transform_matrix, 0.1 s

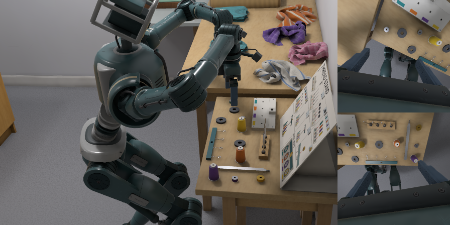R 367 -197 265, 0 0 -100, 0 -100 0, 110. L 390 149 188, 0 0 -100, 0 -100 0, 110. Base. Camera 171 -1534 1021, -1 86 -52, 99 -4 -9
right matrix: 1.000 0.000 0.000 0.367 0.000 -1.000 0.000 -0.197 0.000 0.000 -1.000 0.265; gripper: 0.110
left matrix: 1.000 0.001 -0.002 0.390 0.001 -1.000 0.000 0.149 -0.002 0.000 -1.000 0.188; gripper: 0.110
base: 0.000 0.000 0.000

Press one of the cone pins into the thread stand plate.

right matrix: 1.000 0.000 0.000 0.367 0.000 -1.000 0.000 -0.198 0.000 0.000 -1.000 0.265
left matrix: 1.000 0.001 -0.001 0.389 0.001 -1.000 0.000 0.148 -0.001 0.000 -1.000 0.188
base: 0.041 0.017 -0.067
